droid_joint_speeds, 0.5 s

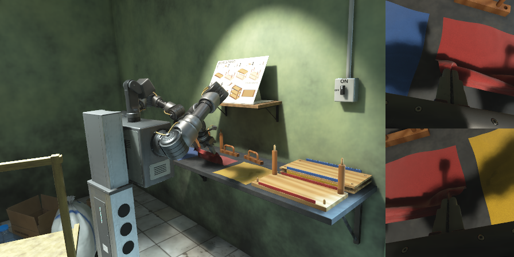R joints 122 -1 -119 109 -66 -7 26, 557 -54 891, 52 -8 -85, -16 -99 0, 2. L joints 119 18 -119 113 -58 -13 -7, 586 121 892, 51 -8 -85, -16 -99 0, 2. Torso joints 590. Base. Camera -683 -1139 1368, 69 70 -19, 70 -71 -6

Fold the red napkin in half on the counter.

[-0.04, 0.06, -0.04, -0.36, 0.07, 0.14, -0.39, 1.00, -0.05, -0.08, 0.01, -0.44, 0.04, 0.22, -0.30, 1.00, 0.000, 0.000, 0.000, 0.000]
